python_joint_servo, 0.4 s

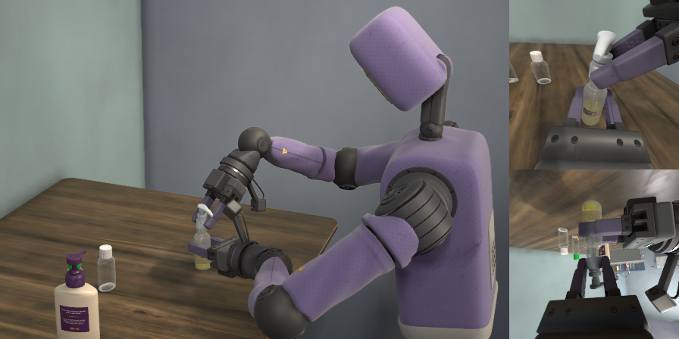R joints 67 31 -47 95 -104 68 162, 468 -17 130, 31 67 -67, -91 42 -1, 22. L joints 59 30 -85 105 143 53 94, 472 -12 81, 93 -37 -8, -37 -93 0, 29. Torso joints 245. Camera -72 1326 781, 29 -89 -35, -95 -32 2
right.servo_j([1.164, 0.549, -0.829, 1.653, -1.807, 1.187, 2.824])
right.gripper.move(0.022)
left.servo_j([1.026, 0.528, -1.485, 1.839, 2.501, 0.933, 1.647])
left.gripper.move(0.029)
torso.move(0.245)

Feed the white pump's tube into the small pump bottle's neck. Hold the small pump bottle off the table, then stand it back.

right.servo_j([1.184, 0.543, -0.830, 1.647, -1.799, 1.212, 2.838])
right.gripper.move(0.017)
left.servo_j([0.985, 0.506, -1.471, 1.783, 2.352, 0.911, 1.726])
left.gripper.move(0.024)
